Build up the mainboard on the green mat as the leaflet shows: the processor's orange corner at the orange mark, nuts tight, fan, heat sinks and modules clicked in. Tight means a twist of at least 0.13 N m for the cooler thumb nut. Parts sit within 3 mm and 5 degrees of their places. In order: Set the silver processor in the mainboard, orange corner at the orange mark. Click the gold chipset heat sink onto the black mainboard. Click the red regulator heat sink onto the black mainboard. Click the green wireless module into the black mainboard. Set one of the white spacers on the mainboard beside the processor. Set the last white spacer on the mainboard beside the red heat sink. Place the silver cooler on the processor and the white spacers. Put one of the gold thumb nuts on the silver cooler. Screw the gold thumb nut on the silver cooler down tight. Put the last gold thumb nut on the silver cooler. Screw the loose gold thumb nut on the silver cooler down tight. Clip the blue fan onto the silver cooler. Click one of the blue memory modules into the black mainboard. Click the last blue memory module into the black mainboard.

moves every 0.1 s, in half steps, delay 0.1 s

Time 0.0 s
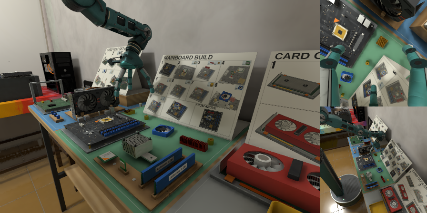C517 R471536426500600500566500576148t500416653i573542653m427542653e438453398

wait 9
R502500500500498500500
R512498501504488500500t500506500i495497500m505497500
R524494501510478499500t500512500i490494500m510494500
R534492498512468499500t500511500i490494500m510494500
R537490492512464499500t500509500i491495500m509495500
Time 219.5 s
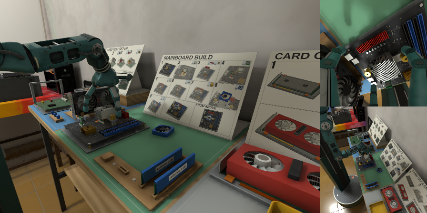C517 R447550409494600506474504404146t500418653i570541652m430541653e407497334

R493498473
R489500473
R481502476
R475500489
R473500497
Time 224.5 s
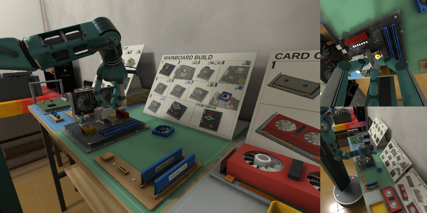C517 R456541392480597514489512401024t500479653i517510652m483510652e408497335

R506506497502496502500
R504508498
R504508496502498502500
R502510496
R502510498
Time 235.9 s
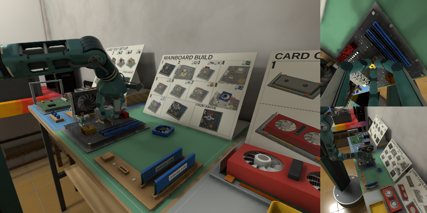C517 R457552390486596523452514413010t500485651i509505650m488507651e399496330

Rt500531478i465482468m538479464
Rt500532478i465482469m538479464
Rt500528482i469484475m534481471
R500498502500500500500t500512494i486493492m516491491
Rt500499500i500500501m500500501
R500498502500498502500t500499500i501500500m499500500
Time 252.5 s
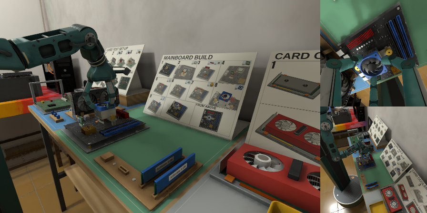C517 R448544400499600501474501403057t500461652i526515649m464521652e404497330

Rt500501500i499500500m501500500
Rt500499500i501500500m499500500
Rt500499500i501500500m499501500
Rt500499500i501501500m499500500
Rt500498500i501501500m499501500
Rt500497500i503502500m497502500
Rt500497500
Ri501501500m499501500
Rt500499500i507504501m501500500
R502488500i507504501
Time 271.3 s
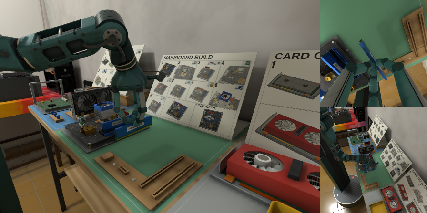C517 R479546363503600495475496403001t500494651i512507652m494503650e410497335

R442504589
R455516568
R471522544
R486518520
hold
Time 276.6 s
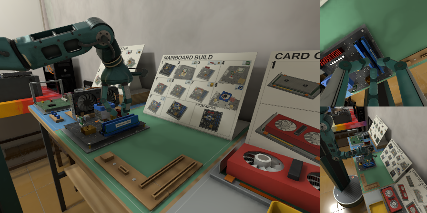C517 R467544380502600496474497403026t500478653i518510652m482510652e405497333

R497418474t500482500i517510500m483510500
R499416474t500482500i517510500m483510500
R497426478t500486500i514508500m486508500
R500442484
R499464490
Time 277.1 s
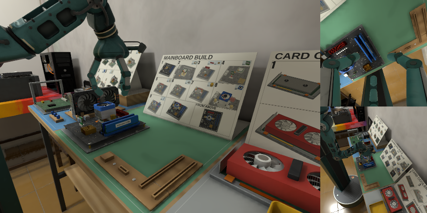C517 R466524374502600497474497403081t500451653i542524652m458524653e408497334

hold
R500498498
hold
R500500500
hold
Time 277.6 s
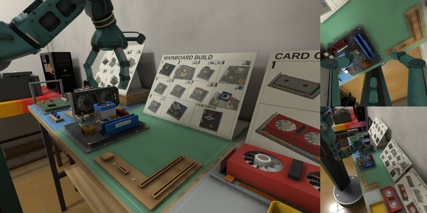C517 R466519373502600496474497403089t500447653i546527652m454526653e410497335

hold
hold
hold
hold
hold
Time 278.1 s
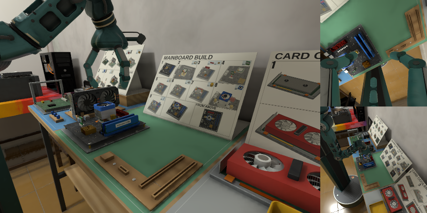C517 R466519373502600496474497403089t500447653i546527652m454526653e410497335

done
